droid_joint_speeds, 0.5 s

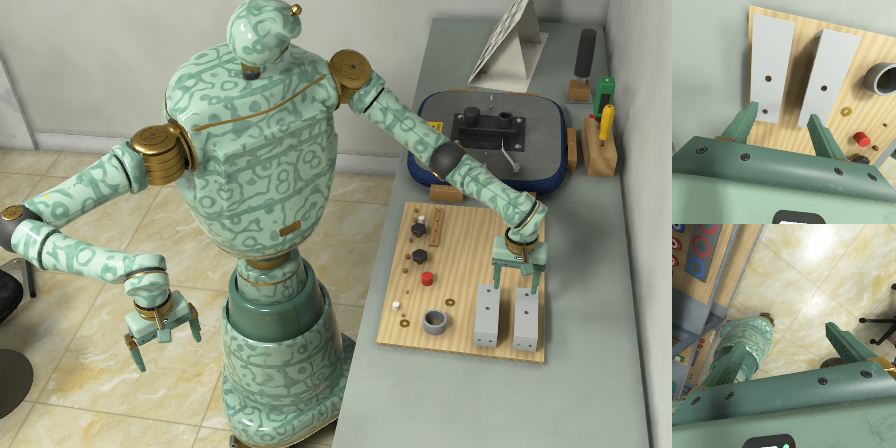R joints 94 87 -90 123 121 -105 69, 359 -407 202, -1 0 -100, 0 -100 0, 110. L joints 58 24 -28 64 87 -132 11, 589 313 110, 0 0 -100, -76 -65 0, 70. Torso joints 331. Base. Camera 1387 -636 1367, -64 40 -66, 57 82 -6

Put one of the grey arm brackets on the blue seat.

[0.00, 0.00, 0.00, 0.00, 0.00, 0.00, 0.00, 0.00, 0.00, 0.00, 0.00, 0.00, 0.00, 0.00, 0.00, 0.37, 0.000, 0.093, -0.083, 0.066]
